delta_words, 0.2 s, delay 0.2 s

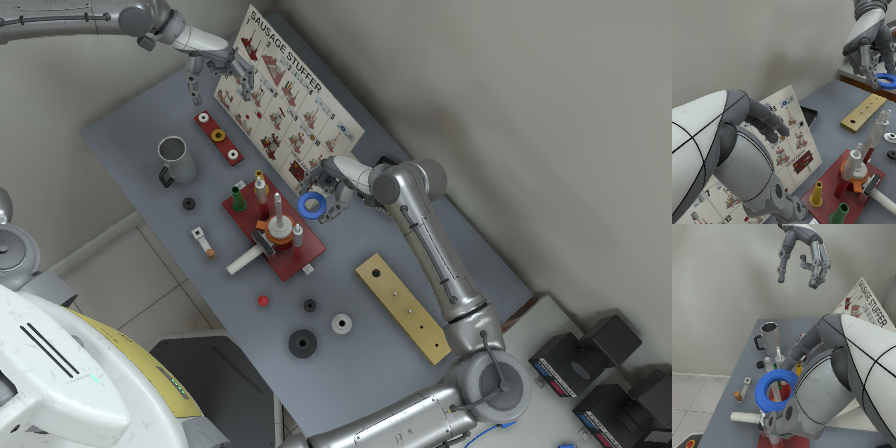R 22 1017 373, -54 77 -35, -52 3 85, 33, tips 13 15 134, 17 79 135, 7 49 68, -11 47 60. L -163 1002 589, 12 87 -49, -97 0 -24, 79, tips 11 -3 134, 26 -99 136, 7 -99 135, -11 -43 71. Base. Camera 1340, 6 95 31, 100 -7 0

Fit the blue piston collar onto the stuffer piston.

R left 66 down 3 away 29 ccw 8 close 15t501524496i501478495m500499501r500499500 L right 0 tipaway 0 close 1t500500500i500500500m500500500r500500500 B500500500
